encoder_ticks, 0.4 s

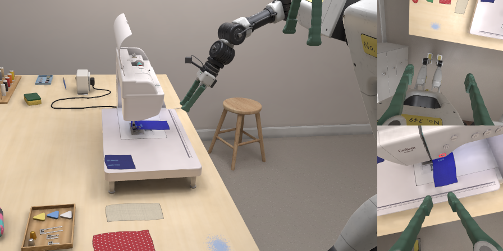R joints 40 93 -37 110 -38 -15 106, 510 -612 935, 52 -3 -86, -6 -100 0, 38. L joints 169 -5 -88 93 -81 53 -167, 349 -64 1328, 0 0 -100, 0 -100 0, 124. Torso joints 476. Camera 842 890 1517, -21 -89 -40, -98 20 6
2502,3108,1628,3299,1619,1881,3257,38,3976,1995,1044,3108,1124,2652,148,124,476

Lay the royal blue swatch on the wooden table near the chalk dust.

2525,3002,1651,3170,1620,1880,3145,38,3976,1995,1044,3108,1123,2652,148,124,476
